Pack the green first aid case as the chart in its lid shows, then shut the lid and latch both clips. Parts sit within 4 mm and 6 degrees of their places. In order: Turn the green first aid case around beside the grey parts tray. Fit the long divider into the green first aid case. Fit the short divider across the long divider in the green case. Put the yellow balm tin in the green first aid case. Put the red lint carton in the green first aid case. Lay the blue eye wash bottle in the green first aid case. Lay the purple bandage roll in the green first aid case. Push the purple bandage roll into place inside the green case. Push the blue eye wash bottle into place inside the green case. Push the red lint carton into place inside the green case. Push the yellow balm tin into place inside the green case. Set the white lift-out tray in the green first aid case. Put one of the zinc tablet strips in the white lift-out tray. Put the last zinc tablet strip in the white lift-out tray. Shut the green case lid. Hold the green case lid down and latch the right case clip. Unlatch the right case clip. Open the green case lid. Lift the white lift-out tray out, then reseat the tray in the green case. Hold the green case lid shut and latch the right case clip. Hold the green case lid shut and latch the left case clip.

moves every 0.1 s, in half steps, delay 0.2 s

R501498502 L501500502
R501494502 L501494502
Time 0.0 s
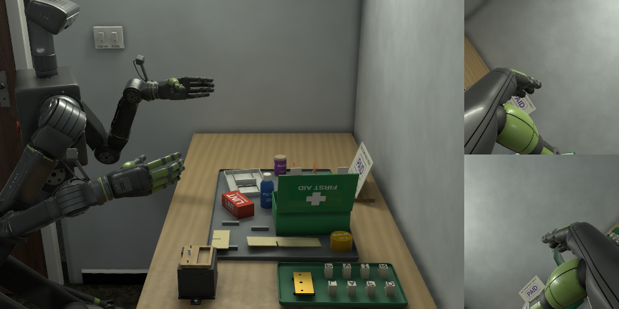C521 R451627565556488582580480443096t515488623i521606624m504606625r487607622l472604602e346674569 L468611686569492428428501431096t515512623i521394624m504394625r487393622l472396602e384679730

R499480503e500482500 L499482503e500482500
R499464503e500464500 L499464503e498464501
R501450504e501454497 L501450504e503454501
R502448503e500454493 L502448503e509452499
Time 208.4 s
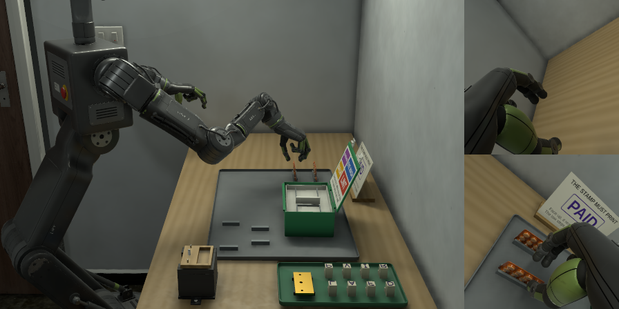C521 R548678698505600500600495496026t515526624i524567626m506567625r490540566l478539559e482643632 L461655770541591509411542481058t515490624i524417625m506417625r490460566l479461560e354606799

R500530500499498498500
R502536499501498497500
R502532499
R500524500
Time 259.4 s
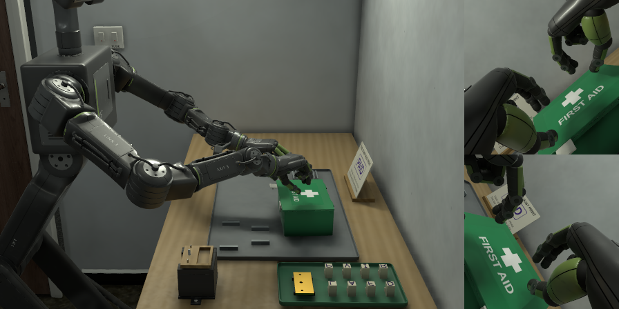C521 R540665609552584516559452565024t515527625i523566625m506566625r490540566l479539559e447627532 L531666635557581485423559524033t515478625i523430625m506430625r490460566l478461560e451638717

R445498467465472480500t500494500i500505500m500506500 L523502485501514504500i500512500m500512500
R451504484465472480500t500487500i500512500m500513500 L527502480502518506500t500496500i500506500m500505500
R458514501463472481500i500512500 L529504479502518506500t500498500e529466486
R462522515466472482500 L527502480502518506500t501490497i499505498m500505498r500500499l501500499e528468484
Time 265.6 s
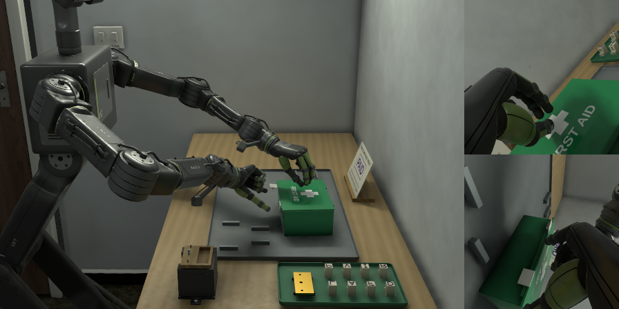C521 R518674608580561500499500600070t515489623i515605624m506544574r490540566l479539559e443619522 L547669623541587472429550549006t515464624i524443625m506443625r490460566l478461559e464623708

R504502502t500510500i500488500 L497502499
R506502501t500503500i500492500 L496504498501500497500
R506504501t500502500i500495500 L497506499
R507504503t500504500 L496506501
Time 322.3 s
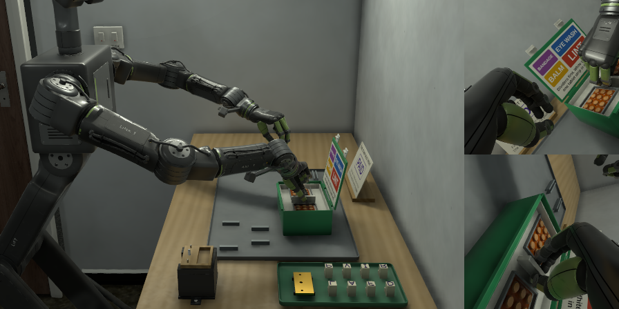C521 R547680624550587501499499600005t515536624i523556625m507557624r490543556l478542551e460627563 L533655667541587472429550550006t515464624i524443625m506443625r490460566l479461560e442615744

Ri500502500
Rt500499500m500499500
Rm500499500
Ri500502501
R497496499
R497492499t500497500i500504501m500502500
R499488498
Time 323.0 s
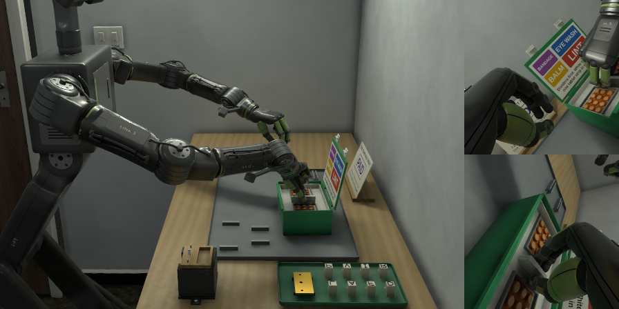C521 R546680624550587501500499600009t515535624i522558625m507558624r490543556l478542551e460627563 L533655667541587472429550551006t515464624i524443625m506443625r490460566l479461560e442615744

R499482498t500495500i500507500m500504500r500499501l500500501
R496470498t500494500i501507500m500507501r500498504l500499504
R496460498i501505499r500499503l501497504
R496448498i501502500r500498506l500499504
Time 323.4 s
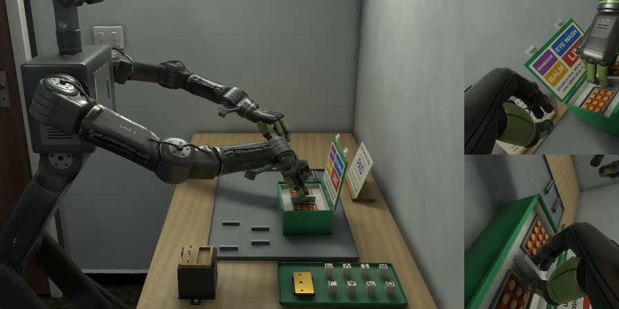C521 R547677624550587501500499600019t514530624i523565626m507563624r490542557l478541552e460626561 L533655667541587472429550550006t515464624i524443625m506443625r490460566l479461560e441615744

R498440497503504501500t501496501i500503500m500505501r500499504
R499438491508516502500t501492500i500507500m500508500r500500504l500500502
R497438485514530503500r500500503e498480461
R496438476519544504500t500495500l501500502
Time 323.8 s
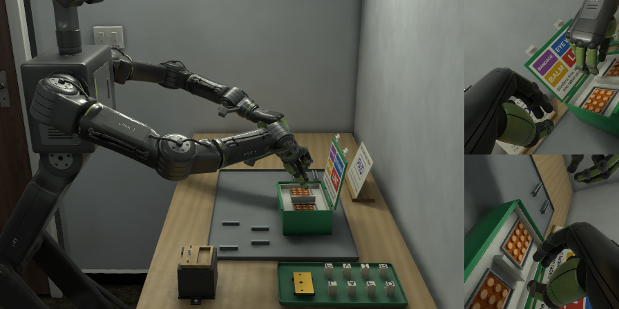C521 R547665623549587501505496600030t515524625i523570625m507570625r490541563l478540556e461622557 L533655667541587472429550550006t515464624i524443625m506443625r490460566l479461560e441615744

R496438472525554505500r500500502
R496438472526556507500r500500502l500500502
R497438473526556507500r500499501
R501440476528558506500
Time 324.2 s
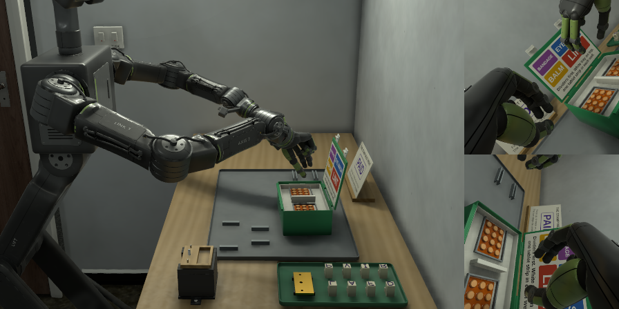C521 R546652617546589498540481590040t515519625i523574625m507574625r490541565l479540558e459619546 L533655666541587472429550551006t515464624i524443625m506443625r490460566l479461560e441615744

R510444475528558506500l501500501
R530450476526558507500
R549456480525556505500
R563460483525556505500
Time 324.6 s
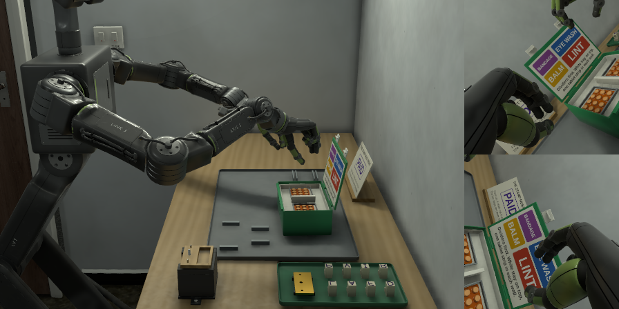C521 R549641612541591498574468560040t515519625i523574625m507574625r490540566l479539559e458619546 L533655666541587472429550551006t515464624i524443625m506443625r490460566l479461560e441615744

R567464482525556505500
R562478485522550505500
R554492488519542504500
R541504490514532503500
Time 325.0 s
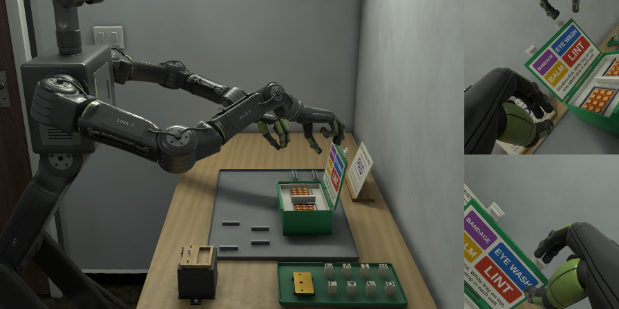C521 R563634609536593499591465520040t515519625i523574625m507574625r490540566l479539559e464616558 L533655667541587472429550551006t515464624i524443625m506443625r490460566l479461560e442615744

R529508493510522501500
R512506497
R502500499
hold
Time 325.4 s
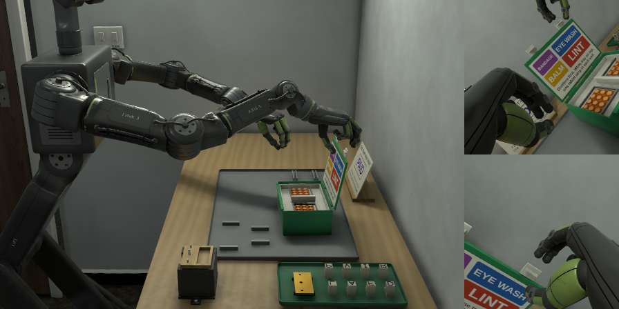C521 R570635608535594501594465502040t515519625i523574625m507574625r490540566l479539559e466613567 L533655667541587472429550550006t515464624i524443625m506443625r490460566l479461560e441615744

hold
R493510497500502500500
R493526497
R492538496498502501500
R491542497497502499500
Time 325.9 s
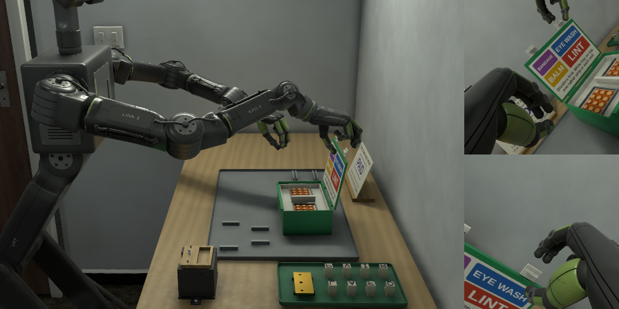C521 R570637608535594500594465501040t515519625i523574625m507574625r490540566l479539559e465614567 L533655667541587472429550551006t515464624i524443625m506443625r490460566l479461560e441615744

R489540498
R489534498t500506500i500496500m500496500
R486520497
R484510498501500497500i500496500m500496500
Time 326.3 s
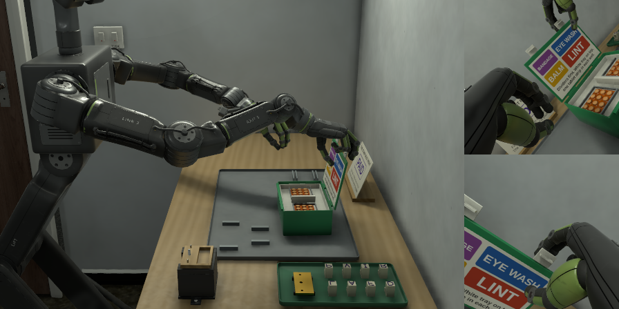C521 R569646608535594499594465501040t515519625i523574625m507574625r490540566l479539559e464620566 L533655667541587472429550550006t515464624i524443625m506443625r490460566l479461560e441615744

R484502498499500496500t500504500i500501500m500496500
R482496498500500493500t500501499i501500500m499500500
R477494498500500493500t500506499i500497500m500498500r500500499l500500499
R474494498499500491500t501510498i500494499m500496499r500500497l500500497
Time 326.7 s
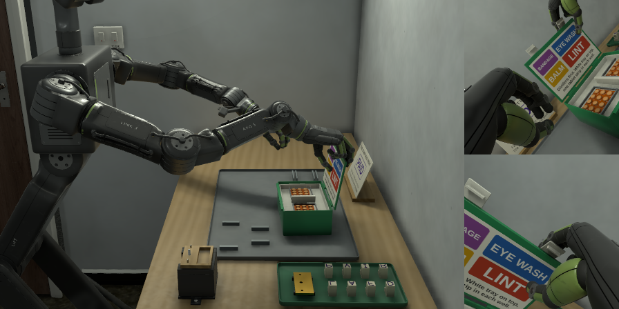C521 R566648608537593499593463501029t515526625i523571625m507569625r490540566l479539559e462623563 L533655667541587472429550551006t515464624i524443625m506443625r490460566l479461560e441615744

R472496497500500488500t501512497i499493499m500494498e487516473
R468496499501500487500t501510498i499494499m500495499r500500497e485520474
R468496499500500486500t500506498m500496499r500500497l501501498
R468494499499500484500t499490503i501502501m500502502r500500502l500500502
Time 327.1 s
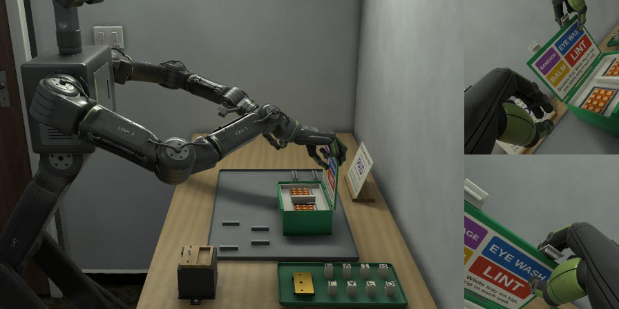C521 R561647608544590499590456501014t516536622i523565624m506565624r490540563l479540557e459628557 L533655667541587472429550551006t515464624i524443625m506443625r490460566l479461560e441615744

R466496499499500484500r500500502l500500502
R463500498499500484500i501503501
R454508499500500481500r500500502l500500502
R444518499499500477500
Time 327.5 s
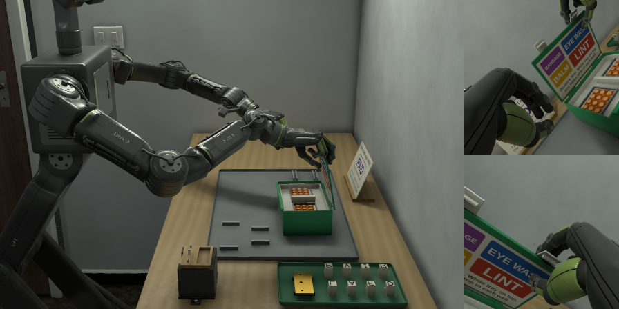C521 R555647608555584499584445501021t515530624i524566625m506566625r490540564l479540558e453634552 L533655667541587472429550551006t515464624i524443625m506443625r490460566l479461560e441615744

R440524499499500477500e453546476
R441528498499500477500t500497500i500503500m500503500l500499501e452542479
R446534498500500478500e451542484
R450540500500500481500
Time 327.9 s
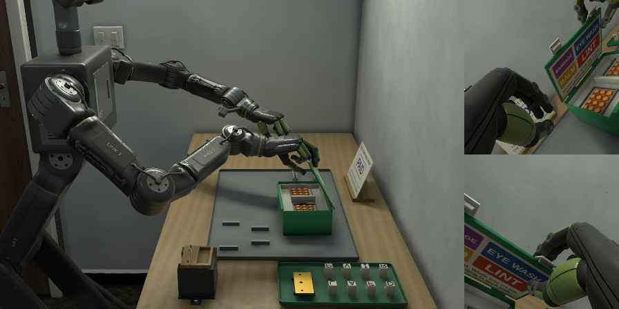C521 R544650608568574499574432501024t515527625i524566625m506566626r490540566l479540559e444644547 L533655667541587472429550551006t515464624i524443625m506443625r490460566l479461560e442615744

R454540499499500484500
R458538499500500486500
R467538498500500488500
R476538499499500491500
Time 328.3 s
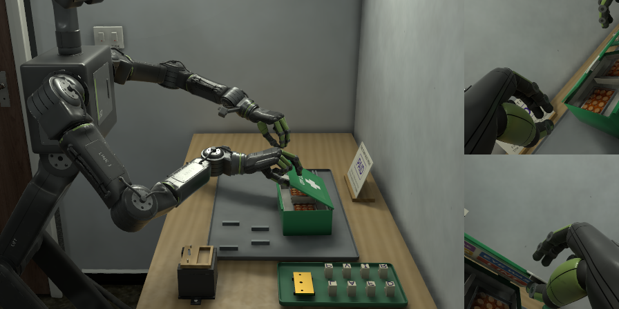C521 R534659608577564499564423501029t515525625i524569625m506569626r490540566l478539560e433652545 L533655667541587472429550551006t515464624i524443625m506443625r490460566l479461560e442615744

R483536499500500493500
R486532500501500494500e489508502
R489526498
R493518497499500498500
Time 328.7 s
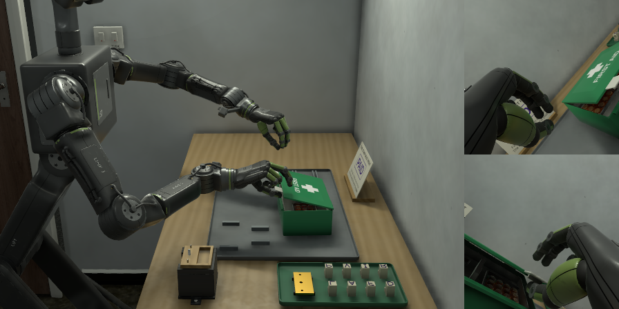C521 R529667608581559499559419501030t515524625i524569625m506569626r490540566l478539560e429656546 L533655667541587472429550551006t515464624i524443625m506443625r490460566l479461560e442615744

R496514498499500498500
R496512498
R496512498
R497512499
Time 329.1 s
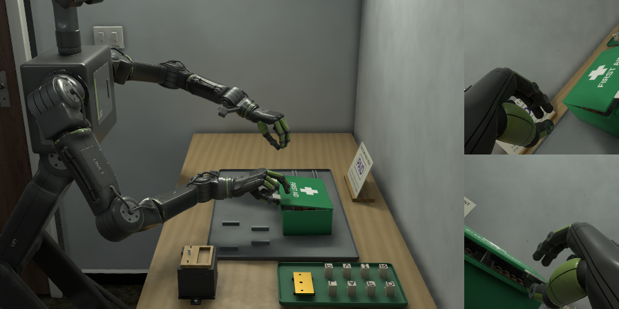C521 R528671608582557499558418501030t515524625i524569625m506569626r490540566l478539560e427657546 L533655667541587472429550551006t515464624i524443625m506443625r490460566l479461560e442615744

R497510499
R496508498501500497500
R496508498
R496508498500500500500
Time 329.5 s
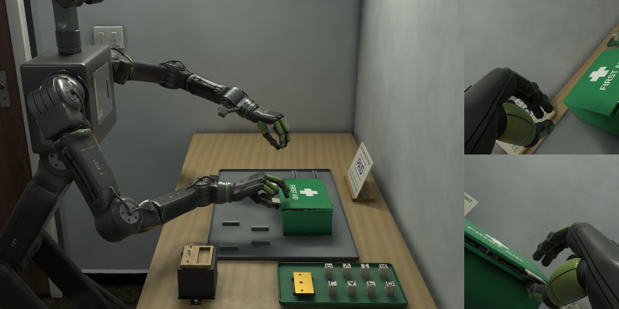C521 R528674608582557499557418501030t515524625i524569625m506569626r490540566l478539560e427657547 L533655667541587472429550551006t515464624i524443625m506443625r490460566l479461560e442615744

R496506498
R496506498
R493506500
R487506499
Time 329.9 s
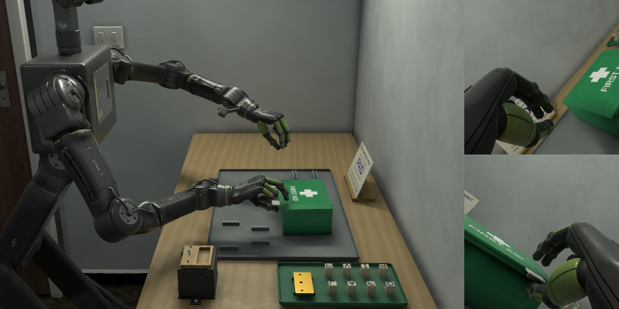C521 R527676608582557499557418501030t515524625i524569625m506569626r490540566l478539560e426658547 L533655667541587472429550551006t515464624i524443625m506443625r490460566l479461560e442615744

R480504499501500502500
R477500498501500504500
R477496498500500507500
R478496500499500510500
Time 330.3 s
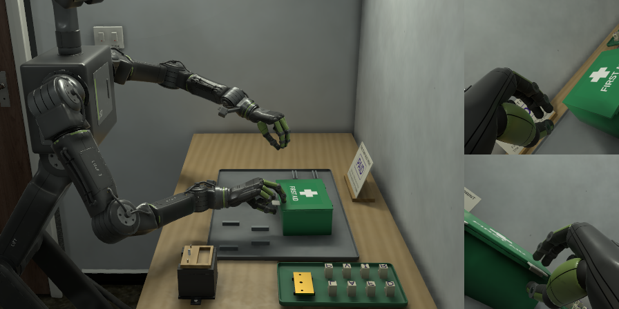C521 R525678608582558499558418501030t515524625i524569625m506569626r490540566l478539560e424659546 L533655667541587472429550551006t515464624i524443625m506443625r490460566l479461560e442615744

R486496500
hold
hold
hold
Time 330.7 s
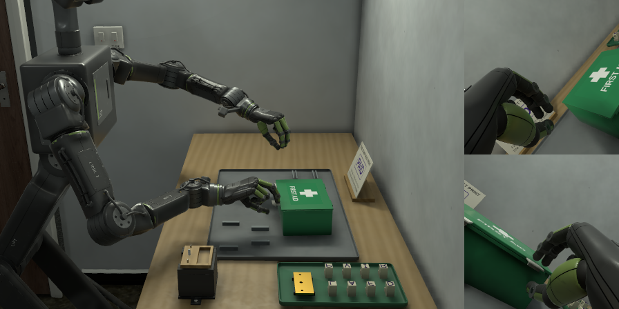C521 R521677608579562499562421501030t515524625i524569625m506569626r490540566l478539560e423659545 L533655667541587472429550551006t515464624i524443625m506443625r490460566l479461560e442615744

hold
hold
R499498498
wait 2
R500492500501498502500t500499500i500501500m500501500 L502502484
R500486500501496504500 L507506467
R502478499500496507500 L513510443
R502472499501494509500 L520514425
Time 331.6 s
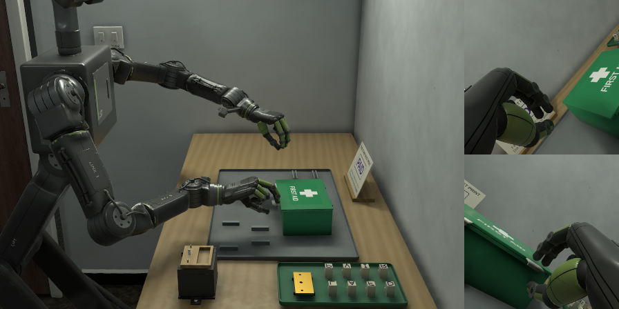C521 R521676608578563500563422502030t515524625i524569625m506570626r490540566l478539560e423658544 L534656664541587472429550551006t515464624i524443625m506443625r490460566l479461560e443617742

R503468501499490510500 L524516412
R506468501499490510500e523474477 L523518408
R510472501499488513500 L521518412499500498500
R517476503500488514500 L521518419
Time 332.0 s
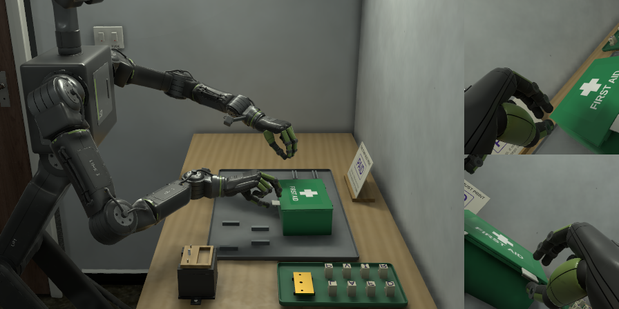C521 R522671609573568504568426506031t515524625i524570625m506570626r490540566l478539560e427654540 L539660648541587472429549551006t515464624i524443625m506443625r490460566l479461560e452625728

R522482505501486516500 L517522431
R524488503501486516500 L513524443
R520492501499490513500 L511524455
R514492503498494508500 L509522463
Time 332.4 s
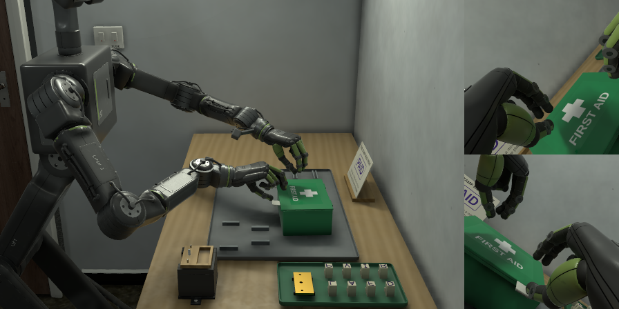C521 R526668610565576510574434513031t515524625i524570625m506570626r490540566l478539560e433647537 L544665632541587471429550551006t515464624i524443625m506443625r490460566l479461560e457631714

R507494503501496504500 L504516473
L502510482
L499504491
hold
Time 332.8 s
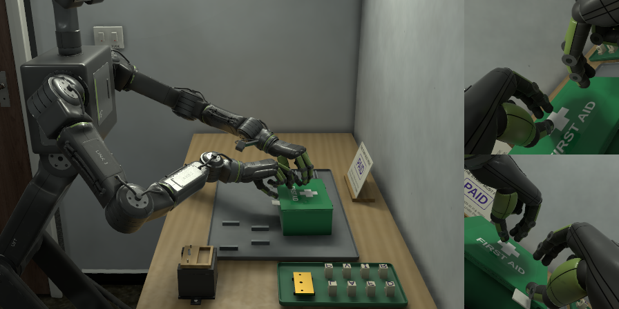C521 R529667610560579512577439517031t515524625i524570625m506570626r490540566l478539560e436645536 L546669624541587471430550550006t515464624i524443625m506443625r490460566l479461560e458634707

hold
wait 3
L499498503
R497498502
hold
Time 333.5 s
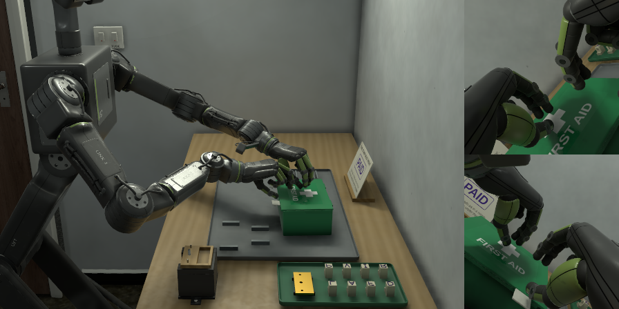C521 R529667610560579512577439516031t515524625i524570625m506570626r490540566l478539560e436645536 L546670624541587471430550550006t515464624i524443625m506443625r490460566l479461560e458634707

hold
hold
R498502501 L497502499
R497506502497500499500 L496508498502498499500
R496510501 L493512497
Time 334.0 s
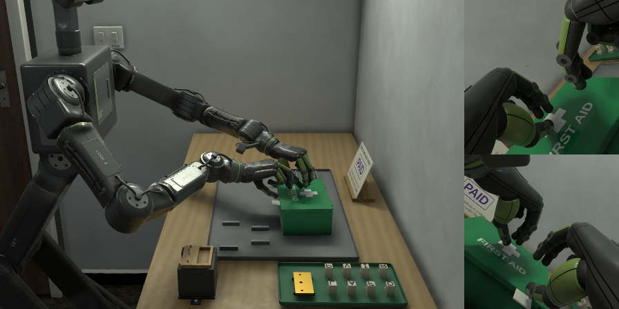C521 R529667610560579513577439516031t515524625i524570625m506570626r490540566l478539560e436645537 L546670624541587471430550550006t515464624i524443625m506443625r490460566l479461560e458634707

R496510501497502499500 L494512499
R496506501 L498508501
L498506501
hold
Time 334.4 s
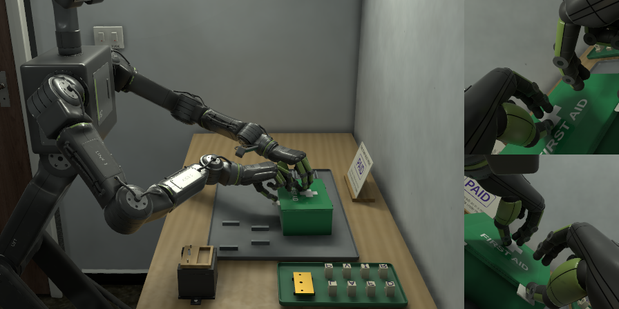C521 R528670610560579511577439517031t515524625i524570625m506570626r490540566l478539560e435646537 L546672624542587472429550550005t515463624i524443625m506443625r490460566l479461560e457636705

hold
Lt500503501
hold
Lt500504502
L498508501
L498514501t500505502
L498520501
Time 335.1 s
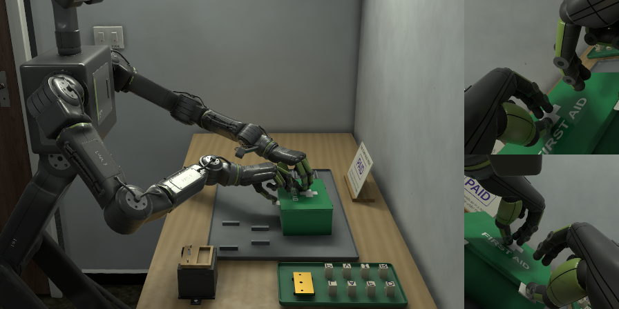C521 R528670610560579511577439517031t515524625i524570625m506570626r490540566l478539560e435646538 L546673624542586472430550550004t515461624i524443625m506443625r490460566l479461560e457637705

L500524500t500508502
Lt500510502
Lt500513503
L498518501t500515504
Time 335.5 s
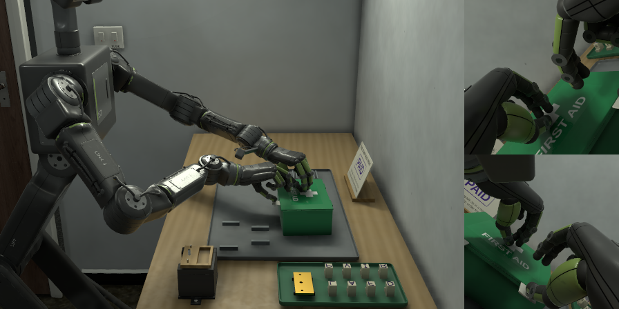C521 R528670610560579511577439517031t515524625i524570625m506570626r490540566l478539560e435646538 L546674624542586472430551550000t515456623i524443625m506443625r490460566l479461560e457637705

Lt499518504
L497518502t499519505
L496524501t499521505
L496528501t499522505
L494534502t499524505
